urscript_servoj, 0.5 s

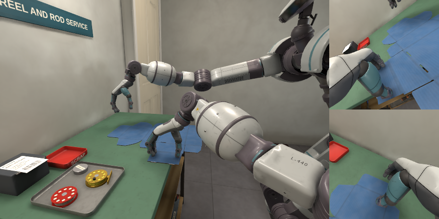R joints 101 10 -49 50 49 -80 33, 986 -24 959, -25 20 -95, 97 1 -25, 77, tips 21 9 153, 30 107 154, 6 107 154. L joints 61 53 -43 123 33 -79 52, 668 231 842, 1 0 -100, -100 0 -1, 82, tips 22 -7 153, 30 -109 155, 6 -110 154. Torso joints 424. Base. Camera 518 856 1211, 23 -94 -27, -97 -23 -1
servoj([1.7549, 0.1785, -0.8577, 0.8783, 0.8575, -1.4018, 0.5736]) # right
rq_move(90) # right
set_thumb([0.021, 0.009, 0.153]) # right
set_index([0.030, 0.107, 0.154]) # right
set_middle([0.006, 0.107, 0.154]) # right
servoj([1.0710, 0.9276, -0.7525, 2.1418, 0.5728, -1.3865, 0.9108]) # left
rq_move(79) # left
set_thumb([0.022, -0.007, 0.153]) # left
set_index([0.030, -0.109, 0.155]) # left
set_middle([0.006, -0.110, 0.154]) # left
set_torso([0.424])
set_base([0.000, 0.000, 0.0000])

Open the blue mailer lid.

servoj([1.8158, 0.0969, -0.8508, 0.6563, 0.8478, -1.3120, 0.4809]) # right
rq_move(89) # right
set_thumb([0.022, 0.010, 0.153]) # right
set_middle([0.006, 0.106, 0.154]) # right
servoj([1.0643, 0.9278, -0.7549, 2.1372, 0.5677, -1.3762, 0.9111]) # left
rq_move(78) # left
set_thumb([0.022, -0.006, 0.153]) # left
set_index([0.029, -0.109, 0.155]) # left
set_middle([0.006, -0.109, 0.154]) # left
